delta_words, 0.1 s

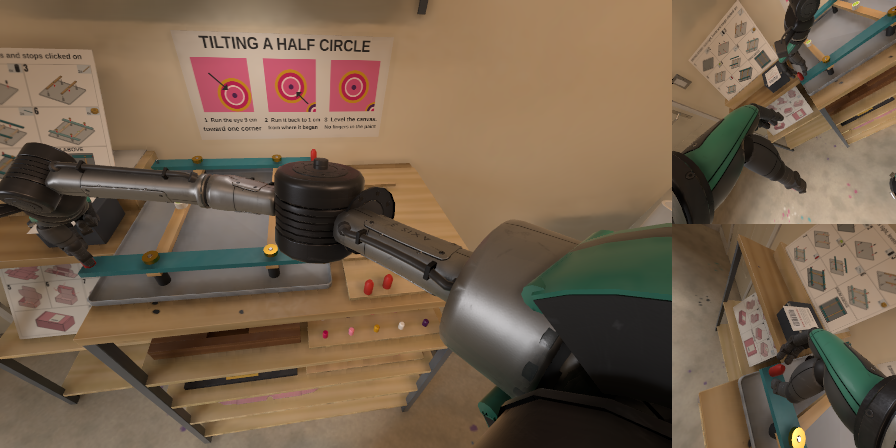R -431 390 331, -1 100 1, -80 -1 61, 32, tips 15 23 124, 24 70 125, 6 70 125, -10 40 63, -22 39 56. L -466 274 42, 1 100 0, 19 0 -98, 96, tips 15 12 123, 21 -106 124, 4 -106 125, -13 -107 122, -28 -104 102. Base. Head -33 38. Camera 492, 3 67 74, 100 -5 0

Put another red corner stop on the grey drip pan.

R right 24 up 23 ccw 3 tipright 1 open 1t500500500i500500500m500500500r500500502l501500502 L right 0 B500500500
